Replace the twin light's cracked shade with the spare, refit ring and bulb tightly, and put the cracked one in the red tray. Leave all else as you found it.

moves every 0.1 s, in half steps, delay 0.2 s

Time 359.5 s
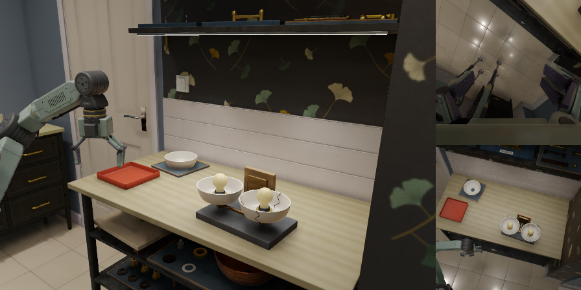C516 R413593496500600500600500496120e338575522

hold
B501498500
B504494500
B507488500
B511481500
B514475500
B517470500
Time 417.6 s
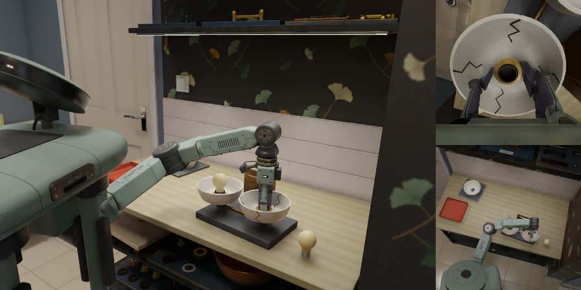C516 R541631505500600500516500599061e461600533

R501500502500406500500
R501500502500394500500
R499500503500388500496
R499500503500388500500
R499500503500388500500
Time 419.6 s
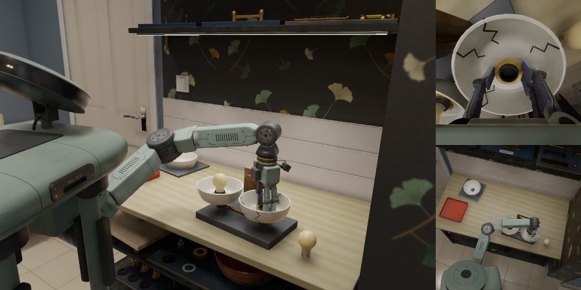C516 R541630505500600500547500412052e456588531

R500500500500386500500
R500498500500386500500e500500500
R500496500500388500500
R500496500500388500500e499496498
R501494502500386500500e502502499
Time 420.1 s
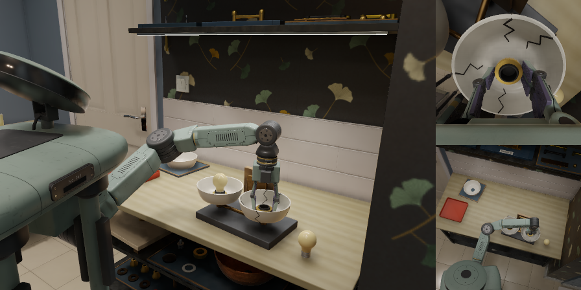C516 R541630505500600500600500493052e456588531

R500496500500392500500
R500498500500408500500
R500496500500430500500
R500496500500460500500
hold
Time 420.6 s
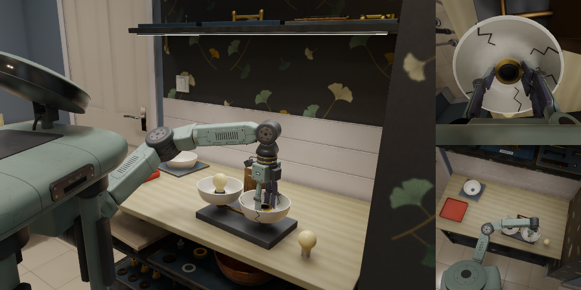C516 R541629505500600500566500575052e456586530

hold
hold
R500482500500506500500
R500464500500510500500
R500448500500514500500e507490488
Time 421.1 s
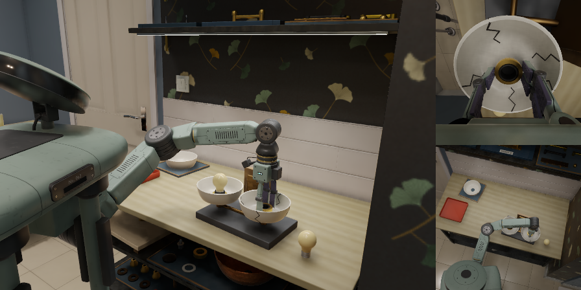C516 R541629505500600500557500582052e455585529

R497444499500518500500
R482444502500520500500
R460446505502522499500
R433448511500526500500
R413450517500530500500
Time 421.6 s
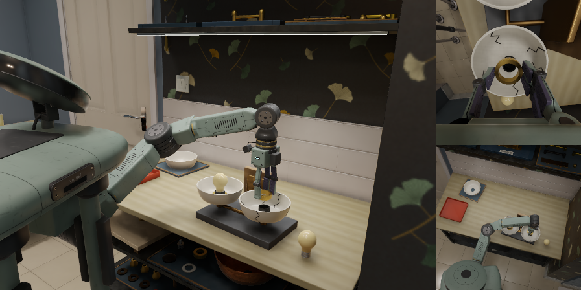C516 R538615505500600500569500573052e456582527

R400456526501534502500
R397466532499534503500e417496541
R398476539499534503500e416508544
R400486545499532503500e415516542
R396494550499534503500e412524541
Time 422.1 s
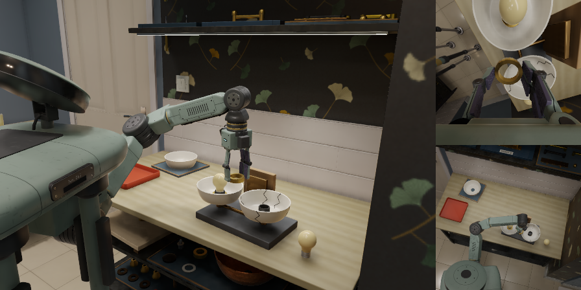C516 R515604511501600500586499551052e437577535

R398504556499534503500e412534541
R406516560499534503500
R409526562499534503500
R415536564499534503500e415548528
R422546566501534502500e407536516
